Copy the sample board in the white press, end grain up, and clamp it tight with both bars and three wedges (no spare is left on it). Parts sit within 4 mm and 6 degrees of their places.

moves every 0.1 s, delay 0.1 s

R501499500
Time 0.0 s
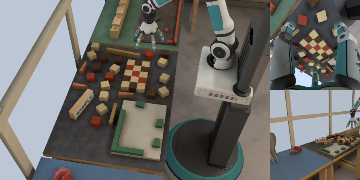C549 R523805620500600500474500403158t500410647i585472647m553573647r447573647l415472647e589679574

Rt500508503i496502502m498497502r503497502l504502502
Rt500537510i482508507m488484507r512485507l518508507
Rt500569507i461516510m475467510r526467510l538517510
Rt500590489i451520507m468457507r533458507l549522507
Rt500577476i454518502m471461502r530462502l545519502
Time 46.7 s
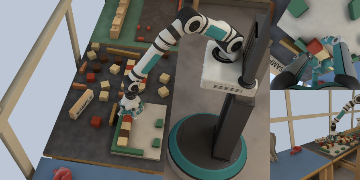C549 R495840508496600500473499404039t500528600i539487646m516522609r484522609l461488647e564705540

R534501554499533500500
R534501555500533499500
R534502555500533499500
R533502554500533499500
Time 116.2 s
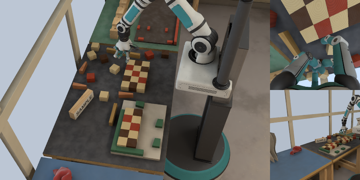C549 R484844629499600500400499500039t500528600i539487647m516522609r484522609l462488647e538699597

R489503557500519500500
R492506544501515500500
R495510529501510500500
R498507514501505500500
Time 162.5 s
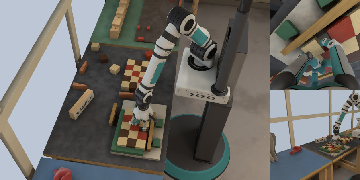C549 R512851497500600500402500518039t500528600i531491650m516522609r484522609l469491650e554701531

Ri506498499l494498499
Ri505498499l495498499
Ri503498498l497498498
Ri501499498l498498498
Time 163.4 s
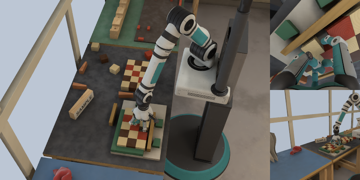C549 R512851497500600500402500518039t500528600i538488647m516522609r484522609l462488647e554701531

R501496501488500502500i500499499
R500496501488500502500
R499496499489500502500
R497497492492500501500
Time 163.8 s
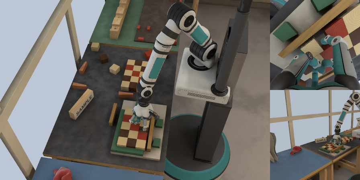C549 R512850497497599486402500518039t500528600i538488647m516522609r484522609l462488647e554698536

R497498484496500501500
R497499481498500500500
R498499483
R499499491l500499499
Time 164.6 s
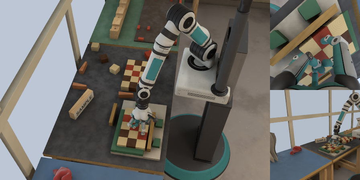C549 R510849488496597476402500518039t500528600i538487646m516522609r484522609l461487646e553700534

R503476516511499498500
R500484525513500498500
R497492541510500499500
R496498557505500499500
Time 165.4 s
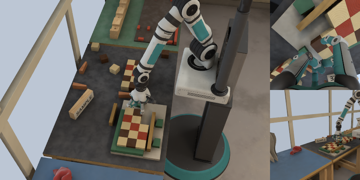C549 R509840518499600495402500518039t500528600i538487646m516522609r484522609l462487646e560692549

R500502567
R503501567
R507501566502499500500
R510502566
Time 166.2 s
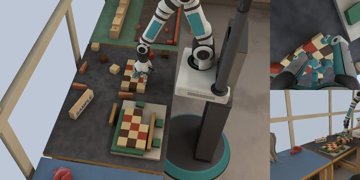C549 R514842575500600496401500517039t500528600i538487646m516522609r484522609l462487646e562689572

R527502561
R530502560502500500500
R532502559
R533501558502499500500
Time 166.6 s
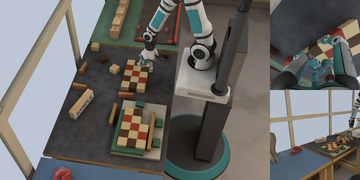C549 R526843606499600497401500517039t500528600i538487646m516522609r484522609l462487646e566689583

R534501558
R534502558502500499500
R533502557
R531503554
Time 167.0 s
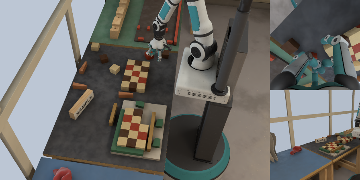C549 R541844631499600498401499516039t500528600i538487646m516522609r484522609l462487646e572691594

R525507542
R516510527
R507507513
hold
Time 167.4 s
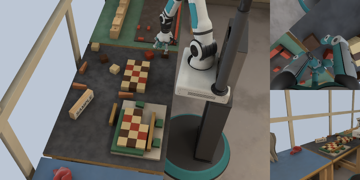C549 R552846649500600498401500516039t500528600i538487646m516522609r484522609l462487646e575695605

hold
R501500499501499500500
hold
hold
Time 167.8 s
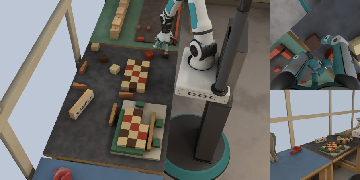C549 R552847650500600499401500516039t500528600i538487646m516522609r484522609l462487646e574695606

R500508500
R500517500
R500520500
R500517500
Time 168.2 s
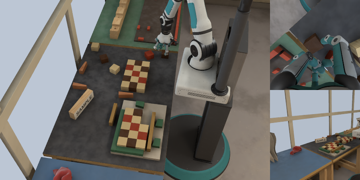C549 R552851650500600500401500515039t500528600i538487646m516522609r484522609l462487646e573697609

R500510499
hold
hold
hold
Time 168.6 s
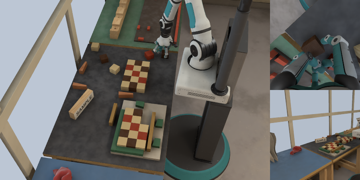C549 R552856650500600500401500515039t500528600i538487646m516522609r484522609l462487646e571700613

R501499500
Ri494502501l506502501
Ri495502502l505502502
Ri495502501l505502501
Ri495502501l505502501
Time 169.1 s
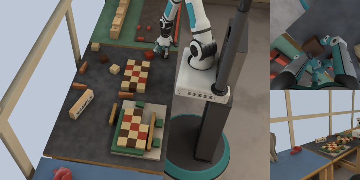C549 R552856650500600500401500515039t500528600i536488647m516522609r484522609l464488647e571700613

Ri494502501l506502501
Ri494502500l506502500
Ri493502500l507502500
Ri492503499l508503499
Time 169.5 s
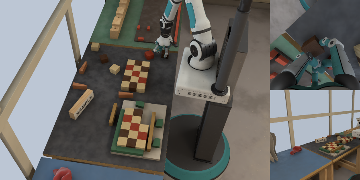C549 R552856650500600500401500515039t500528600i532490649m516522609r484522609l469490649e571700612

hold
hold
R500485499i492501498l508501498
R500471499
R498466495
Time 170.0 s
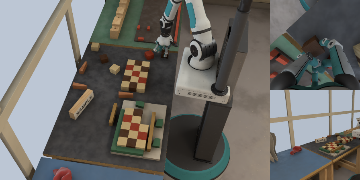C549 R552855650500600500401500515039t500528600i531491650m516522609r484522609l469491650e572699610

R494469488
R483479473
R472489456
R466495448
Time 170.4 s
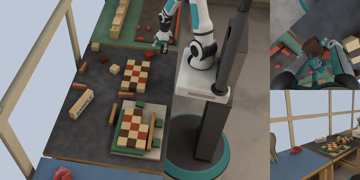C549 R548841644500600500401500515039t500528600i531491650m516522609r484522609l469491650e575691598

R465497445
R465498444
R466498444
R468498443
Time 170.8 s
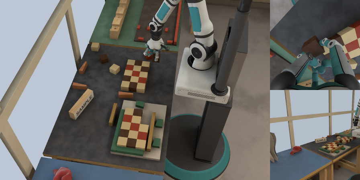C549 R535839623500600501401500516039t500528600i531491650m516522609r484522609l469491650e571689586

R471497441499501501500
R475497440
R479498438
R483498437
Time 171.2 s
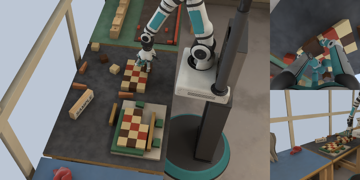C549 R521838598500600501401500516039t500528600i531491650m516522609r484522609l469491650e567688576

R487498436
R492498435
R496497435
R500497435
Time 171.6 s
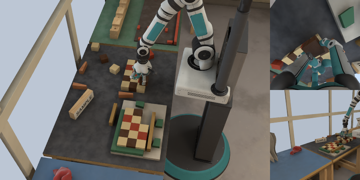C549 R513838567500600501401500516039t500528600i531491650m516522609r484522609l469491650e566688566

R503498435
R506498435
R507498435
R507498435
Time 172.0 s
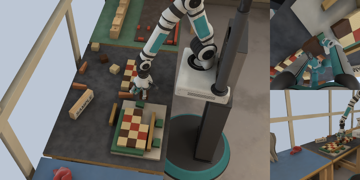C549 R513837538500600501401499516039t500528600i531491650m516522609r484522609l469491650e566688556

R506499439
R505505454
R503510472
R501508487
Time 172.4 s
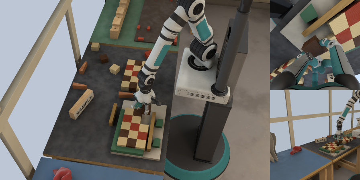C549 R515837515499600501401499516039t500528600i531491650m516522609r484522609l469491650e564691545

hold
hold
hold
R501508501
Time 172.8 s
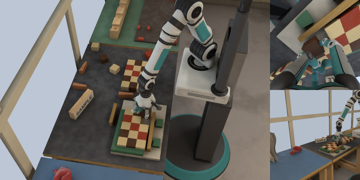C549 R516840509500600500401500516039t500528600i531491650m516522609r484522609l469491650e562692543

R501517501
R500520501
R499518501
R499514501
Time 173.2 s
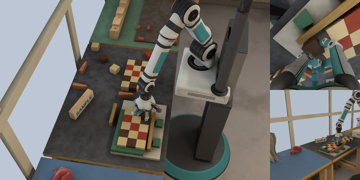C549 R516846509500600500401500516039t500528600i531491650m516522609r484522609l469491650e558695540

R499510501
hold
hold
hold
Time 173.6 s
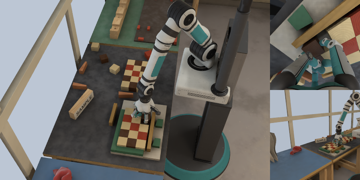C549 R515851510500600500401500516039t500528600i531491650m516522609r484522609l469491650e554698537

hold
Ri507498500l492498500
Ri508497500l493498500
Rl494498499
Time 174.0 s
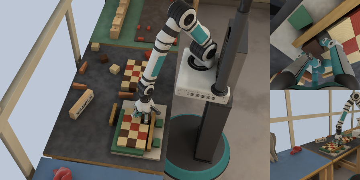C549 R515851510500600500401500516039t500528600i533490650m516522609r484522609l467491650e554698537

R501500500i504498499l495498499
Ri502499498l497498498
Ri502499498
Ri501499498l500499498
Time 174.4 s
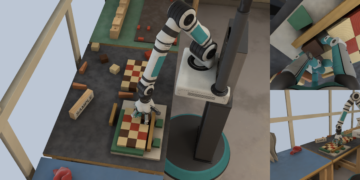C549 R515851509500600500401500516039t500528600i539488649m516522609r484522609l461488649e554698537

Ri499499498
Ri499500499
hold
R500499501
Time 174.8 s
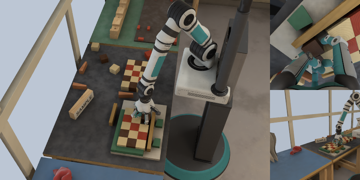C549 R515851509500600500401500516039t500528600i539487647m516522609r484522609l462488647e554698537

hold
R501499501
R501498501496500501500
R500497501491500501500
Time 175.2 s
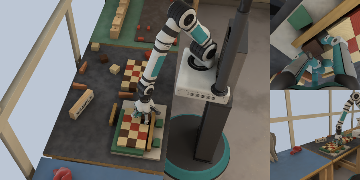C549 R515851509500600499401500516039t500528600i539488647m516522609r484522609l462488647e554698537

R500496501489500501500
R500497501489500502500
R500497501489500502500
R498497497491500502500
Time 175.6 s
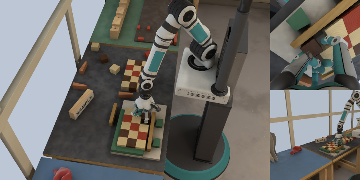C549 R515850509497599483401500517039t500528600i539488647m516522609r484522609l462488647e555696542

R497497488494500501500
R497498482
R497499481
R498499486
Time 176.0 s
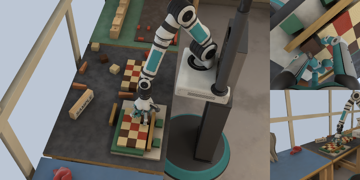C549 R513849503496597477401500517039t500528600i539488647m516522609r484522609l461488647e554696542

R500499494
hold
Ri500500499l500499499
hold
R501494502501500500500l501499498
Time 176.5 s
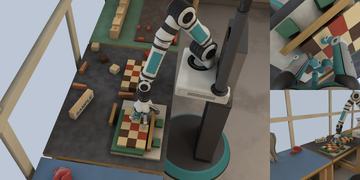C549 R512849500496597476401500517039t500528600i539488647m516522609r484522609l461488647e554697540

R502483505504500499500
R502478510508500499500l501500500
R498481515512501498500l500500501
R491487524513503498500
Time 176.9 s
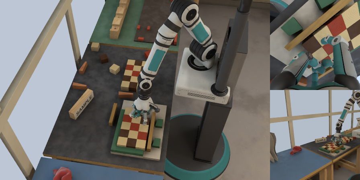C549 R513844502497598480401500517039t500528600i539488646m516522609r484522609l462487645e559694542

R482494540509505498500
R477499553504506499500l500501500
R476501559502506500500
R476501560502506500500
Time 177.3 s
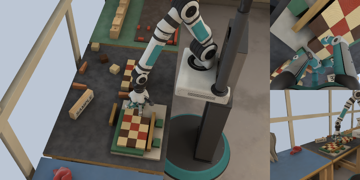C549 R507840516499600495402501522039t500528600i539488646m516522609r484522609l462487646e558693547

R475502559502506500500
R475502559501506500500
R475502560501506500500
R475502560502507500500
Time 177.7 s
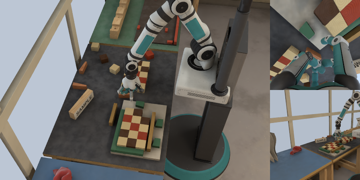C549 R495841545500600496405501532039t500528600i539488646m516522609r484522609l461488646e552694558

R475502559502507500500
R476502559501506500500
R476502559501506500500
R475502559502506500500
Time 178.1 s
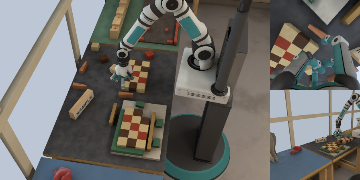C549 R484842571500600497409501541039t500528600i539488646m516522609r484522609l461488646e545698569

R475502559502506500500
R475502559501507501500
R476503558501506501500
R479505552501505500500
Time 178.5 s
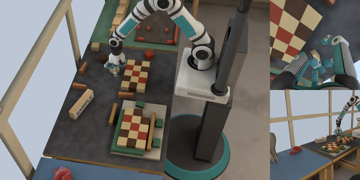C549 R473843597500600499413501550039t500528600i539488646m516522609r484522609l461488646e539704580

R485509537501504500500
R491509522
R497505509501501501500
hold
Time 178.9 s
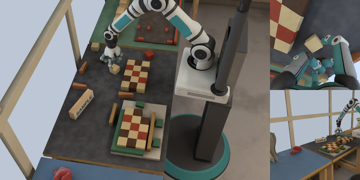C549 R466846613501600499416501555039t500528600i539488646m516522609r484522609l461488646e534712589

hold
hold
hold
R501508501
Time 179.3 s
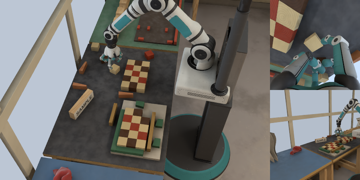C549 R466847614500600500417500555039t500528600i539488646m516522609r484522609l461488646e533712589

R500517501
R500520501
R501517501
R502509500
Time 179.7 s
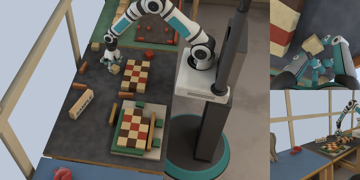C549 R465853614500600500417500555039t500528600i539488646m516522609r484522609l461488646e531716590

R501502500
hold
hold
Ri495502502l505502502
hold
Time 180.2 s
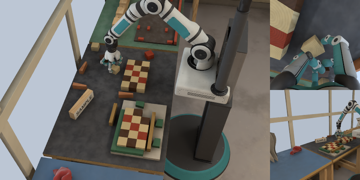C549 R466856614500600500417500555039t500528600i539488646m516522609r484522609l462488646e529717590

Ri494502501l505502501
Ri494501501l506502501
Ri494502501l506502501
Ri494502501l507502500
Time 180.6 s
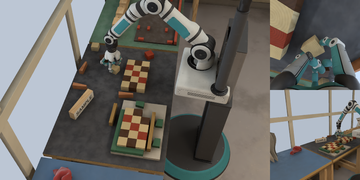C549 R466856614500600500417500555039t500528600i532490648m516522609r484522609l468490649e529717590

Ri494502500l508502499
Ri492502499l510502498
Ri491501499
hold
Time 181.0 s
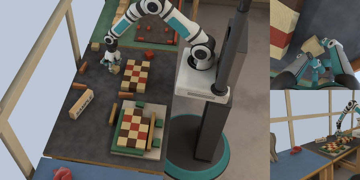C549 R466856614500600500417500555039t500528600i531491651m516522609r484522609l470491650e530717590

Ri491501498
hold
R501497500
R501485500
R501471500
R503465496500499500500
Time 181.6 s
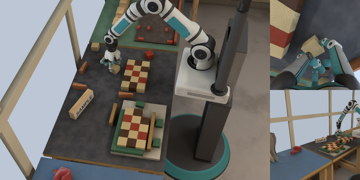C549 R466853614500600500417500555039t500528600i531491651m516522609r484522609l469491650e531715590

R508468489500498500500
R517478472500496500500
R526488456500495499500
R532494447500494499500
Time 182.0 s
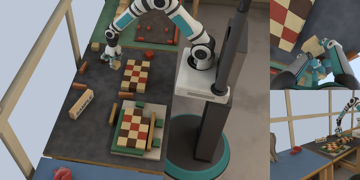C549 R469841608499600500415500552039t500528600i531491651m516522609r484522609l469491650e538706585

R533496445500493500500
R534496444499492500500
R534496444499493500500
R534496444499493500500
